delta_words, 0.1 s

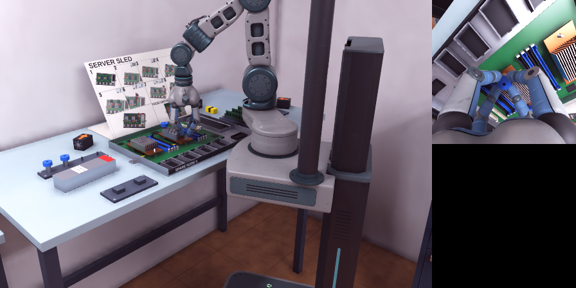R -107 518 1354, 0 100 0, -79 0 61, 21, tips 0 -19 158, 20 0 157, 0 21 157, -20 0 156. Base. Camera 584, 0 39 92, 100 0 0

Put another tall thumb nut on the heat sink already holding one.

R away 2 cw 29 close 14t500509496i486503493m499484492r514503493 B500500500
